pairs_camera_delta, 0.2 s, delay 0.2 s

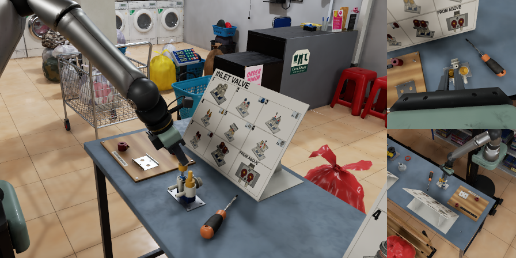R -30 81 931, 40 73 56, 41 40 -82, 11. Base. Camera 582, 3 -90 -43

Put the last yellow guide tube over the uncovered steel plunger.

position x=+0 y=+3 z=+1 rotation rx=-0.1 ry=+0.0 rz=+0.0 grip=-11 | base forward=+0 left=+0 turn_left=+0.0
